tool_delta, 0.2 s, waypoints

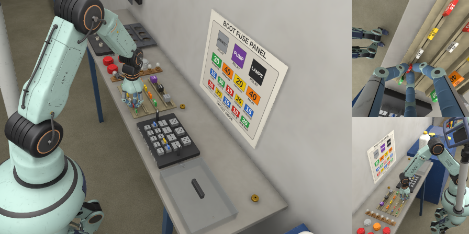R -135 839 958, 0 100 0, 90 -1 43, 10, tips 0 -13 147, 11 7 147, -11 7 147. Base. Camera 1753, 5 69 72, 100 -7 0

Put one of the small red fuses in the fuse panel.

R500500500500500502490t500504500i496498500m504498500 B500500500
